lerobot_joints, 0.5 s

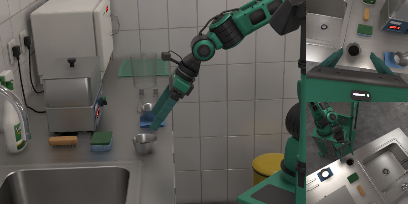R joints -64 -8 -12 130 7 22 1, 595 307 106, 41 40 -82, 71 -70 1, 110. Camera -515 1330 711, 69 -64 -34, -69 -72 -5
{"j1.pos": -64.4, "j2.pos": -8.4, "j3.pos": -12.2, "j4.pos": 130.4, "j5.pos": 6.9, "j6.pos": 22.4, "j7.pos": 1.4, "grip.pos": 86}

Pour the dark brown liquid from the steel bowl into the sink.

{"j1.pos": -64.4, "j2.pos": -7.8, "j3.pos": -12.2, "j4.pos": 131.0, "j5.pos": 4.9, "j6.pos": 21.6, "j7.pos": 0.5, "grip.pos": 86}
